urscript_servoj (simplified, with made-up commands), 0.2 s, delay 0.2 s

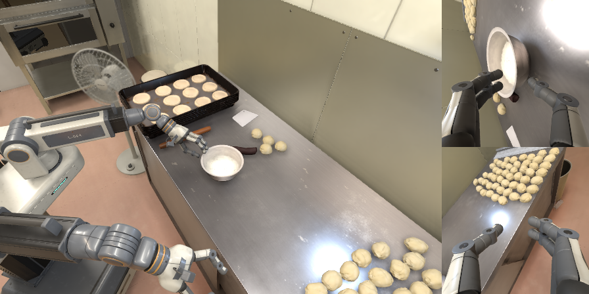R joints -5 103 203 4 -52 108, 844 -85 203, 77 12 -63, -10 -95 -30, 41, tips 0 -30 146, 12 29 146, -12 29 146. L joints 35 91 36 41 -52 -53, 622 410 79, 80 -8 -59, -59 3 -81, 41, tips 0 30 145, 12 -29 146, -12 -29 146. Torso joints 509. Camera 904 -268 854, -19 67 -72, 96 28 0
right: servoj([-0.0904, 1.7948, 0.203, 0.0653, -0.9071, 1.8901])
right: rq_move(171)
right: set_thumb([0.000, -0.030, 0.146])
right: set_index([0.012, 0.029, 0.146])
right: set_middle([-0.012, 0.029, 0.146])
left: servoj([0.6040, 1.5823, 0.036, 0.7190, -0.9131, -0.9215])
left: rq_move(171)
left: set_thumb([0.000, 0.030, 0.145])
left: set_index([0.012, -0.029, 0.146])
left: set_middle([-0.012, -0.029, 0.146])
set_torso([0.509])

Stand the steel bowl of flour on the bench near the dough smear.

right: rq_move(170)
right: set_thumb([0.000, -0.029, 0.145])
left: servoj([0.6557, 1.6887, 0.013, 0.7021, -1.0276, -0.8850])
left: rq_move(170)
left: set_thumb([0.000, 0.030, 0.146])
left: set_middle([-0.012, -0.030, 0.146])
